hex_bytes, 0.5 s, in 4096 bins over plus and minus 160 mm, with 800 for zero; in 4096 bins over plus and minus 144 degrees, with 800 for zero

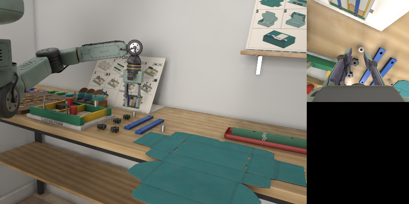R -82 257 1119, -1 100 -1, 99 1 -11, 33. Base. Camera 1173, 1 22 98, 100 -6 0

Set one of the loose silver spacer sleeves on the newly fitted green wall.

83A8698557FC80280FB88800800800
